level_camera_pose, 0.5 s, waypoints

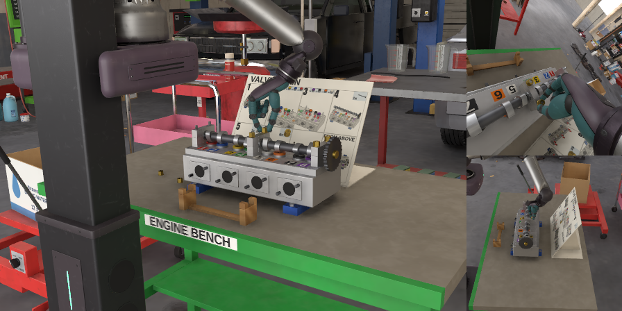R 72 327 1433, 0 100 0, -100 0 5, 2, tips 14 34 125, 16 58 125, 6 44 72, -10 40 64, -21 39 58. Base. Camera 499, -1 27 96, 100 3 0
R518582608500600500400500505002t500500500i500500500m500500500r500500500l500500500 B500500500

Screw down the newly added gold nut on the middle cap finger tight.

R518582608500600500466500594000t505516495i503486495m500500494r500500495l501500496
